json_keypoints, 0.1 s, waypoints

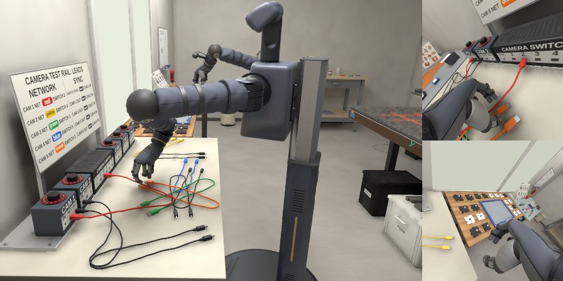R 497 -359 299, 4 6 -100, 82 -58 0, 33, tips 15 22 125, 24 71 125, 6 71 125, -10 40 66, -21 39 60. L 434 287 47, 7 -2 -100, -25 -97 0, 33, tips 15 -23 125, 24 -71 125, 7 -71 125, -10 -41 66, -21 -39 60. Base. Camera -194 1179 544, 35 -88 -31, -93 -38 1
{"right": {"points": [492.3, -365.4, 418.4, 475.4, -343.3, 298.7, 518.9, -374.1, 298.7], "thumb": [15.1, 22.4, 124.6], "index": [23.6, 70.8, 125.2], "middle": [6.0, 70.6, 125.4], "ring": [-10.0, 39.8, 66.0], "little": [-20.8, 38.9, 59.6]}, "left": {"points": [425.1, 289.9, 166.6, 426.8, 261.4, 47.0, 440.3, 313.1, 46.8], "thumb": [14.5, -22.9, 124.6], "index": [24.2, -71.1, 125.3], "middle": [6.7, -71.5, 125.3], "ring": [-10.1, -40.7, 66.0], "little": [-21.4, -38.8, 59.7]}, "base": [0.0, 0.0, 0.000]}

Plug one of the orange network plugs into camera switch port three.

{"right": {"points": [492.6, -366.7, 418.2, 475.6, -344.5, 298.5, 519.4, -374.9, 298.6], "thumb": [15.2, 22.5, 124.6], "index": [23.6, 69.9, 125.2], "middle": [5.9, 70.8, 125.4], "ring": [-10.1, 39.9, 66.7], "little": [-20.6, 39.1, 59.5]}, "left": {"points": [424.7, 289.6, 162.7, 426.5, 260.9, 43.1, 440.0, 313.4, 43.0], "thumb": [14.2, -22.7, 124.1], "index": [24.3, -72.0, 125.3], "middle": [7.2, -71.5, 125.3], "ring": [-10.1, -40.8, 65.8], "little": [-20.6, -39.0, 59.2]}, "base": [0.1, 0.0, 0.000]}
